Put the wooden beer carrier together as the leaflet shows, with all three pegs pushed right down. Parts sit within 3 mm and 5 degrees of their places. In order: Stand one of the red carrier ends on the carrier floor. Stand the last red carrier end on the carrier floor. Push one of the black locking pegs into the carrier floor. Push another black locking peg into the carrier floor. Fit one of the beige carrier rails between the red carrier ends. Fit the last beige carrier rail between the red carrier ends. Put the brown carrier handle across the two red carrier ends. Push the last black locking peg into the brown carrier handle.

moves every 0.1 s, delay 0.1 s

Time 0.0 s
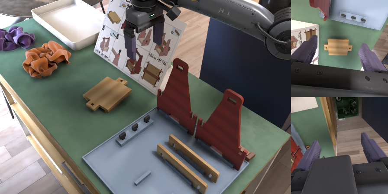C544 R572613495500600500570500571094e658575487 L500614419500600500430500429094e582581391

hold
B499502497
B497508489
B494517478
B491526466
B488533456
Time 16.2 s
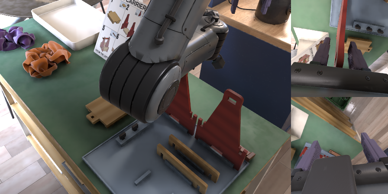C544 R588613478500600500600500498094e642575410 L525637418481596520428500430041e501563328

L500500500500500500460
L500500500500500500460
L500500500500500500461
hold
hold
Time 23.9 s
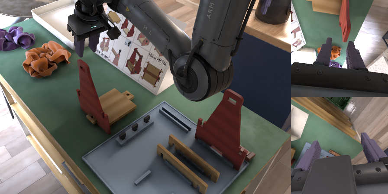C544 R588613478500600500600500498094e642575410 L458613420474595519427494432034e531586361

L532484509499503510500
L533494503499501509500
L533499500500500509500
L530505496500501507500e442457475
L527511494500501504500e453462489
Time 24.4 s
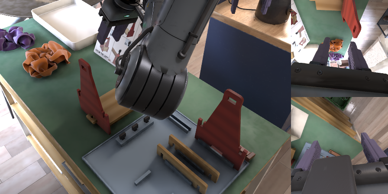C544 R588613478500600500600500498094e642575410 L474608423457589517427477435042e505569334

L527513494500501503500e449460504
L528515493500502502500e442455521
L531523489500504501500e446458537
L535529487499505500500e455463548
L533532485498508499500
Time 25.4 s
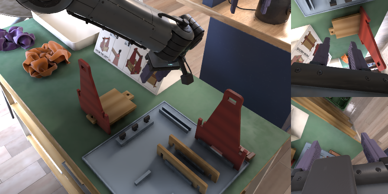C544 R588613478500600500600500498094e642575411 L506637412464590526411475461042e463538361

L525525489496523491500
L522521491497524491500
L519517492497524490500
L517513492497523490500
L516510494498523491500
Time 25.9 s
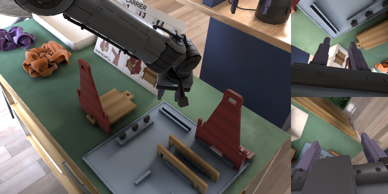C544 R588613478500600500600500498094e642575410 L519650407492595531401491504042e463538360

L515509494498523491500
L514507495498523491500
L513505496499524491500
L513503496499524491500
L512502495499523492500
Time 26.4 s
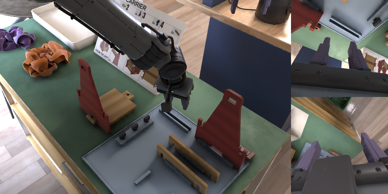C544 R588613478500600500600500498094e642575410 L527654404521594525412507547042e461535364

L512501495500523492500
L511500495500523492500
L510498496500523492500
L510497496500523492500
L511497495500523491500
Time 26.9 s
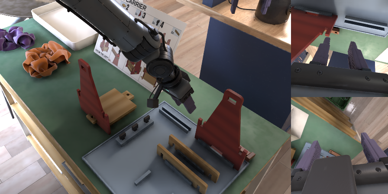C544 R588613478500600500600500498094e642575410 L534654402543589511443518580042e460534368

L510496496501523491500
L509494496501523492500
L508494496501523493500
L509493496502524492500
L509493496502524492500
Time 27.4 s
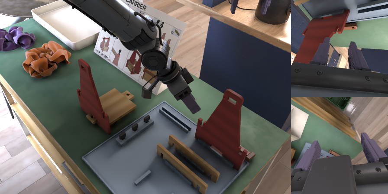C544 R588613478500600500600500498094e642575410 L539651400557581490487521597042e462537373

L508492496502523492500
L508491496503523492500e505508517
L507491496503523493500
L506490497503523493500
L506490496503523493500
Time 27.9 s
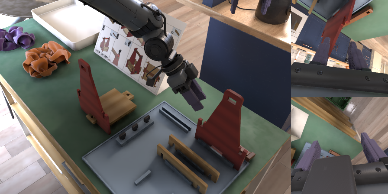C544 R588613478500600500600500498094e642575411 L543646398559574468533514593042e464542381

L506490496503523493500
L506489496503523492500
L506489497504522493500
L504492498503516495500
L502497500501507498500
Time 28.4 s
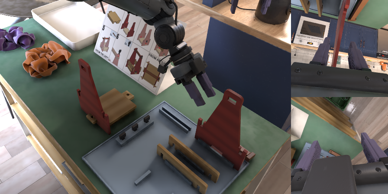C544 R588613478500600500600500498094e642575411 L546640396551570450570500572042e468547389

hold
hold
L501501498
L507504492
L514508485
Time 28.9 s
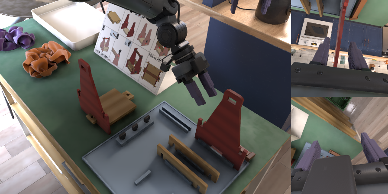C544 R588613478500600500600500498094e642575411 L547640395550570449572500570042e469548390

L518510480
L520511479
L519511479
L518510482
L510506489
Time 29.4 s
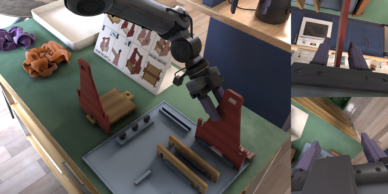C544 R588613478500600500600500498094e642575411 L557646385550569448572500570042e473554388

L503502497
hold
L499500500500500500460
L500500500500500500460
L500500500500500500460
hold
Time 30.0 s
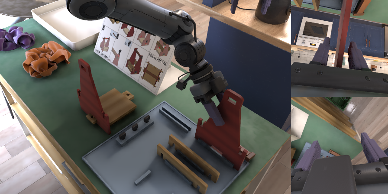C544 R588613478500600500600500498094e642575411 L559647383550570449572500570042e474555387

hold
L500500500500500500472
hold
hold
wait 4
L500493500
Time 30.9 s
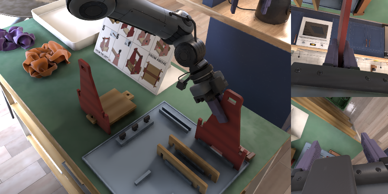C544 R588613478500600500600500498094e642575410 L559647383550569449572500570013e474555387

L500487500
L499485500
L500486500
L500491500
hold
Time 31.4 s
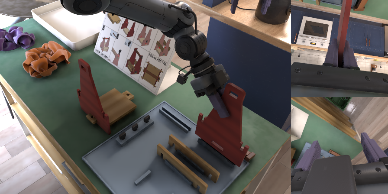C544 R588613478500600500600500498094e642575410 L559641383550570449572500570013e472553386

hold
hold
L500499500
L499498502500499500500
L492491510500491500500
L484484518500481499500
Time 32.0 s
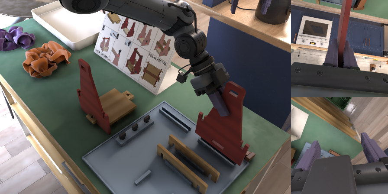C544 R588613478500600500600500498094e642575410 L559640384552570450570500571013e471552386

L479482522500477500500
L480483522499476500500
L481486522500475499500
L481489521500475500500
L482491520499476500500
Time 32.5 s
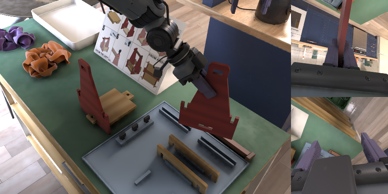C544 R588613478500600500600500498094e642575410 L548631395568569477532500595013e459532378

L483493520500476499500
L482494518500476500500
L482496517500475500500
L483497518500475500500
L484498517500475500500
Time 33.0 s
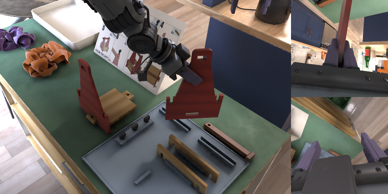C544 R588613478500600500600500498094e642575410 L538628405572569510486500599013e455515376

L484499517500476500500
L484500516499476500500
L484500516499475500500
L484501516500475500500
L484501516500476500500
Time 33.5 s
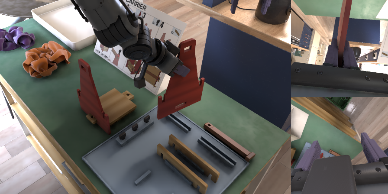C544 R588613478500600500600500498094e642575410 L529628414559569541443501582013e455511376

L484501517500476500500
L484502516500475500500
L484503516500475500500
L484503516500476500500
L483502516500476500500
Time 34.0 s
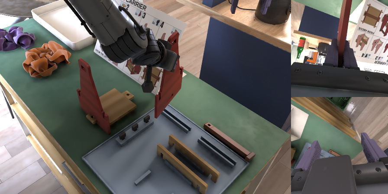C544 R588613478500600500600500498094e642575410 L519629423535569563412501548013e455516373

L483503516500476500500
L483503517500476500500
L482504518500476501500
L481504518500475501500
L481505517500476500500
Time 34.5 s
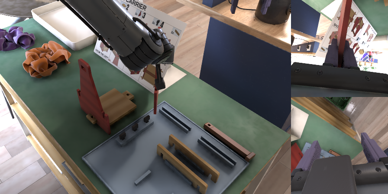C544 R588613478500600500600500498094e642575411 L509631432502570572400500503013e457526369

L480505518500476500500
L479506518500476500500
L478507519501476500500
L478509518501476500500e513527502
L477510519500476500500e515527504
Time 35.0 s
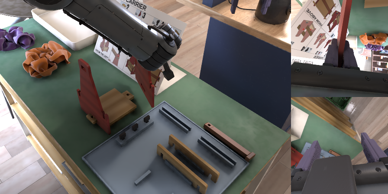C544 R588613478500600500600500498094e642575411 L497634442470570565409500458013e463539366

L476511519500477500500e516526504
L478511516500479500500
L487507510500487500500
hold
L499499500
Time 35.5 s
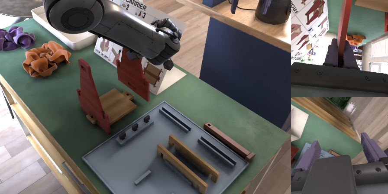C544 R588613478500600500600500498094e642575410 L487640449449570551429500429013e470552368

hold
L500501500
L500509499
L500517498
L500518498
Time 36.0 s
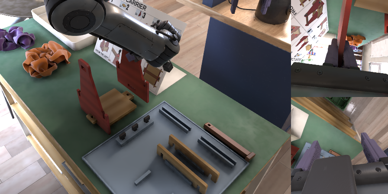C544 R588613478500600500600500498094e642575410 L487642449449570551429500430013e471552368

L499515498
L498511497
L497507496
L496503495
L494501495499500501500
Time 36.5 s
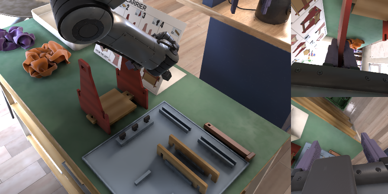C544 R588613478500600500600500498094e642575410 L486649448450569551429501430013e474556367

L492501493
L491501491
L491501491
L493501493
L494501494
